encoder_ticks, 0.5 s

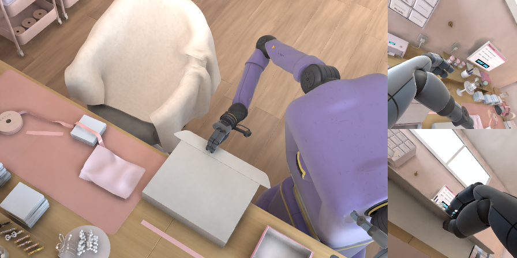R joints 35 70 -59 126 -101 -33 152, 501 -186 58, 70 59 -41, 32 26 91, 1, tips 17 30 105, 26 46 106, 7 46 106. L joints 113 72 -15 133 93 -104 143, 394 307 472, 66 -72 -22, -66 -70 29, 83, tips 17 11 104, 26 -92 107, 7 -92 107. Torso joints 155. Camera 831 490 1287, -20 -52 -83, -97 24 8
2445,2841,1381,3482,900,1671,3775,1,17,30,105,26,46,106,7,46,106,3337,2869,1875,3562,3106,869,3680,83,17,11,104,26,-92,107,7,-92,107,155

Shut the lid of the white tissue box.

2446,2841,1381,3482,901,1672,3775,17,17,24,105,26,56,106,7,57,106,3337,2869,1875,3562,3106,869,3679,83,17,11,104,26,-92,107,7,-92,107,155
